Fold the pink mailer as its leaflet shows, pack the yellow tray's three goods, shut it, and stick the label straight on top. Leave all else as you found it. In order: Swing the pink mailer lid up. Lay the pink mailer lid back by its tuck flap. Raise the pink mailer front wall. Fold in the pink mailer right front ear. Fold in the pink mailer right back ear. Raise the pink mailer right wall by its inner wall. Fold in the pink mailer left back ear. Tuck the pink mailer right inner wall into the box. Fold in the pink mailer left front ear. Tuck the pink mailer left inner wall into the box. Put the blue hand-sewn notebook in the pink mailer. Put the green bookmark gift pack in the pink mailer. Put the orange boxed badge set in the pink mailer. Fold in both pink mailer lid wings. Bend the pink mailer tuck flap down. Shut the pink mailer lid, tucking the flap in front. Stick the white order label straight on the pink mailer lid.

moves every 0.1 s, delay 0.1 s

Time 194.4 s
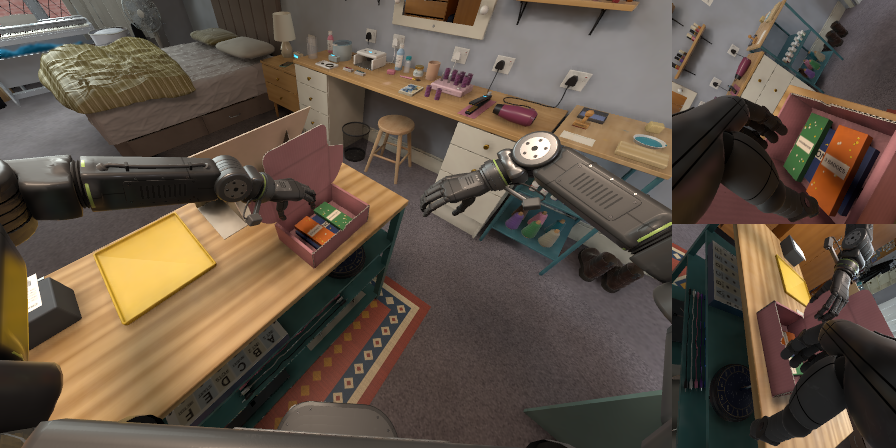C549 R563606348484597520402486487064t513501604i518578605m504578605r490579602l477579590e612570275 L475614357506597524409516461066t513500604i518421605m504422605r490422602l477423591e397548295

R516495499514485508500e506497492 L476486484513522499500
R517495499513484508500e505494493 L476486485513522499500
R517496499513484507500e503495497 L476487485513522499500
R513496499511487506500e502497499 L476487485513523499500
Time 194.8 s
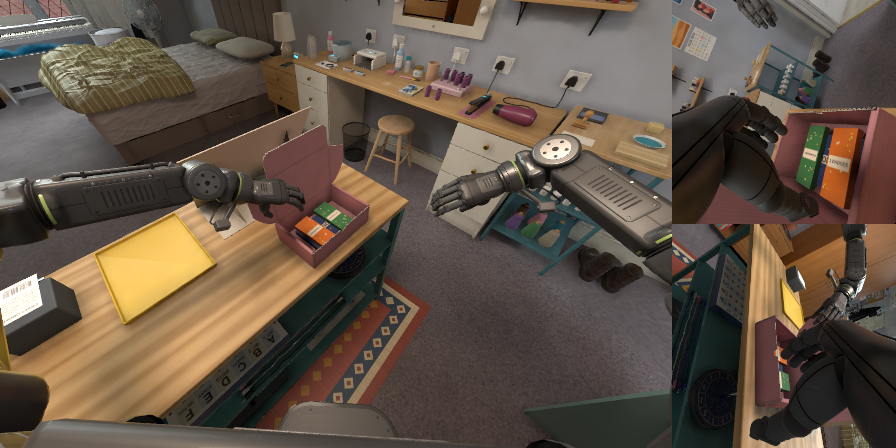C549 R569605348470590531407480468064t513501604i518578605m504578605r490579602l477579590e614569273 L469609352514592535403520487066t513500604i518421605m504422605r490422602l477423591e387553286

Re502497497 L476487485513523499500
L480489488510518499500
L487494492506511499500
hold
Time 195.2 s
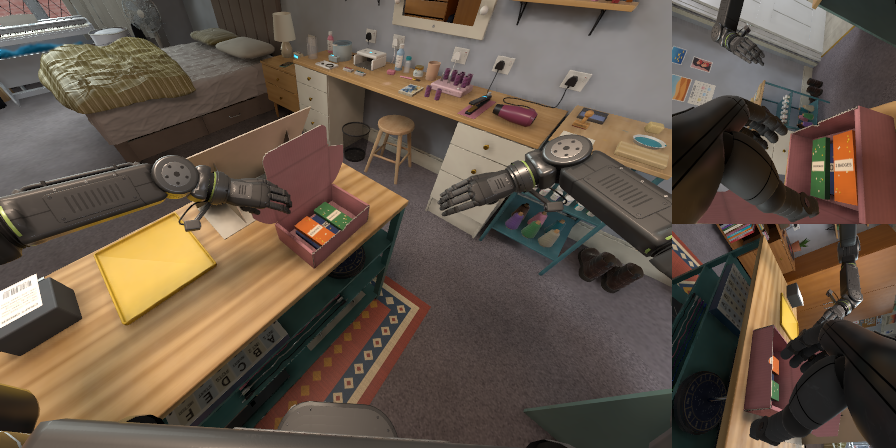C549 R571604348463586535411479458064t513501604i518578605m504578605r490579602l477579590e615568273 L462604348524587543403521511066t513500604i518421605m504422605r490422602l477423591e382558278

hold
L498502500500501500500
hold
hold
